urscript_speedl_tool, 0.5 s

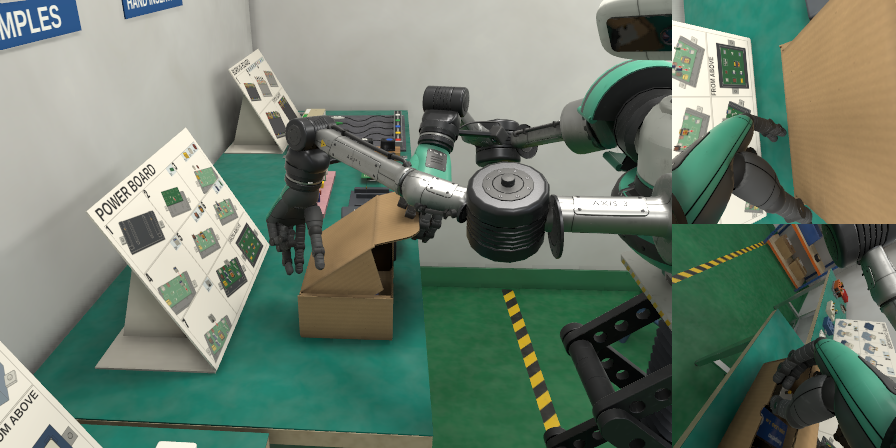R 131 422 889, -29 96 3, -7 1 -100, 14, tips 15 32 124, 24 61 125, 6 62 125, -10 40 66, -22 39 59. L -62 467 859, 8 86 -50, 45 -48 -75, 95, tips 15 8 124, 24 -101 126, 7 -102 125, -10 -40 66, -22 -39 59. Base. Camera 571, -1 42 91, 100 3 0

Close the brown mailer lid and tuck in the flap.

speedl(in_tool([-0.016, 0.006, 0.026, 0.03, -0.16, 0.06]), a=5) # right
rq_move(216) # right
set_thumb([0.000, 0.000, 0.000]) # right
set_index([0.000, 0.000, 0.000]) # right
set_middle([0.000, 0.000, 0.000]) # right
set_ring([0.000, 0.000, 0.002]) # right
set_little([0.000, 0.000, 0.000]) # right
speedl(in_tool([0.025, -0.003, 0.005, 0.01, -0.03, 0.06]), a=5) # left
rq_move(4) # left
set_thumb([0.000, 0.000, 0.000]) # left
set_index([0.000, 0.000, 0.000]) # left
set_middle([0.000, 0.000, 0.000]) # left
set_ring([0.000, 0.000, 0.000]) # left
set_little([0.000, 0.000, 0.000]) # left
set_base([0.000, 0.000, 0.000])
